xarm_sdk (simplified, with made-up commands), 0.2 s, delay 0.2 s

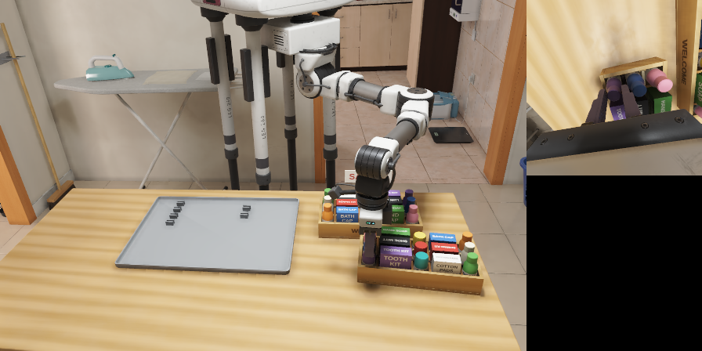R 771 -261 92, 2 0 -100, -70 71 -1, 26. Base. Camera 1364 -864 759, -76 43 -49, 53 85 -7
arm.set_servo_cartesian([771.3, -260.6, 91.7, -179.2, 0.4, -135.5])
arm.set_gripper_position(204)
base.move(0.0, 0.0, 0.0)

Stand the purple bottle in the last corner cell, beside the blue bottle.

arm.set_servo_cartesian([770.7, -259.3, 118.5, -179.2, 0.4, -135.5])
arm.set_gripper_position(200)
base.move(-0.1, 0.0, 0.0)
